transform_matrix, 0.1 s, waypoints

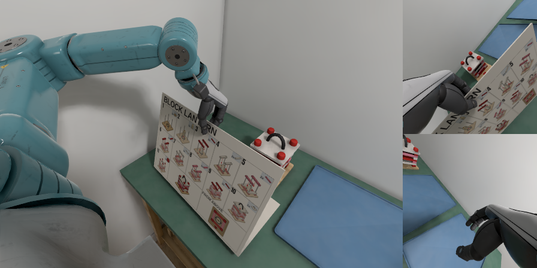R 492 -396 264, 0 0 -100, 98 18 0, 50, tips 15 14 124, 24 79 125, 6 79 125. L 401 315 292, -24 4 -97, -96 16 24, 0, tips 15 -43 123, 21 -55 124, 4 -54 125. Base. Head 44 41. Camera 115 59 612, 54 52 -66, 69 -72 0
right matrix: -0.179 0.984 0.002 0.492 0.984 0.179 -0.001 -0.396 -0.002 0.001 -1.000 0.264; gripper: 0.050; thumb: 0.015 0.014 0.124; index: 0.024 0.079 0.125; middle: 0.006 0.079 0.125
left matrix: -0.164 -0.958 -0.236 0.401 -0.986 0.158 0.045 0.315 -0.006 0.240 -0.971 0.292; gripper: 0.000; thumb: 0.015 -0.043 0.123; index: 0.021 -0.055 0.124; middle: 0.004 -0.054 0.125
base: 0.000 0.000 0.000
head: 0.765 0.717

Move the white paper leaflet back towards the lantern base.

right matrix: -0.192 0.981 0.004 0.492 0.981 0.192 0.003 -0.396 0.002 0.005 -1.000 0.265
left matrix: -0.163 -0.958 -0.236 0.399 -0.987 0.157 0.045 0.321 -0.006 0.240 -0.971 0.280; gripper: 0.001; thumb: 0.015 -0.067 0.111; index: 0.020 -0.039 0.117; middle: 0.005 -0.043 0.119
head: 0.762 0.717
